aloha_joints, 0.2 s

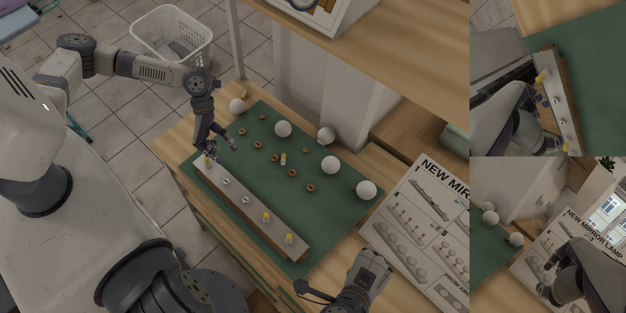R joints 16 85 -67 121 -51 -33 123, 442 -339 135, 46 10 -88, 86 19 47, 13, tips 15 27 124, 15 67 126, 6 44 74, -10 40 66, -21 39 59. L joints 57 53 -83 105 102 -69 163, 408 123 132, 6 -85 -52, 65 -36 67, 34, tips 15 -13 124, 15 -81 125, 6 -44 74, -10 -40 66, -22 -39 59. Torso joints 871. Base. Camera 135 -373 1022, 27 45 -85, 74 -67 -12
[0.997, 0.927, -1.453, 1.833, 1.783, -1.203, 2.853, 0.36, 0.015, -0.013, 0.124, 0.015, -0.081, 0.125, 0.006, -0.044, 0.074, -0.010, -0.040, 0.066, -0.022, -0.039, 0.059, 0.271, 1.481, -1.166, 2.107, -0.889, -0.577, 2.146, 0.14, 0.015, 0.027, 0.124, 0.015, 0.067, 0.126, 0.006, 0.044, 0.074, -0.010, 0.040, 0.066, -0.021, 0.039, 0.059, 0.871, 0.000, 0.000, 0.000]

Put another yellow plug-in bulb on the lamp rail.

[1.096, 0.849, -1.521, 1.848, 1.611, -1.261, 2.797, 0.36, 0.015, -0.013, 0.124, 0.015, -0.080, 0.125, 0.006, -0.044, 0.073, -0.010, -0.040, 0.066, -0.021, -0.039, 0.059, 0.271, 1.482, -1.166, 2.107, -0.891, -0.577, 2.149, 0.14, 0.015, 0.027, 0.124, 0.015, 0.067, 0.126, 0.006, 0.044, 0.074, -0.010, 0.040, 0.066, -0.022, 0.039, 0.059, 0.871, 0.000, 0.000, 0.000]
